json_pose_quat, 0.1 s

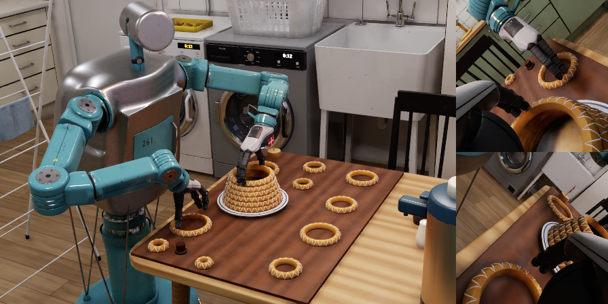R 402 -173 47, 0 3 -100, -1 100 3, 96, tips 15 -12 123, 21 105 125, 4 106 126. L 488 26 106, 0 -3 -100, -2 100 -3, 96, tips 15 19 119, 21 -111 121, 4 -112 123. Base. Camera 1327 -1434 881, -49 78 -39, 86 51 -5
{"right": {"position": [0.402, -0.173, 0.047], "rotation": [0.000, -0.006, 1.000, 0.015], "gripper": 0.096, "thumb": [0.015, -0.012, 0.123], "index": [0.021, 0.105, 0.125], "middle": [0.004, 0.106, 0.126]}, "left": {"position": [0.488, 0.026, 0.106], "rotation": [0.001, 0.008, -1.000, 0.015], "gripper": 0.096, "thumb": [0.015, 0.019, 0.119], "index": [0.021, -0.111, 0.121], "middle": [0.004, -0.112, 0.123]}, "base": [0.000, 0.000, 0.000]}

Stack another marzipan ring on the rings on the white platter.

{"right": {"thumb": [0.015, -0.012, 0.124], "middle": [0.004, 0.106, 0.125]}, "left": {"position": [0.488, 0.026, 0.107], "thumb": [0.015, 0.020, 0.119], "index": [0.021, -0.110, 0.121], "middle": [0.004, -0.112, 0.124]}}
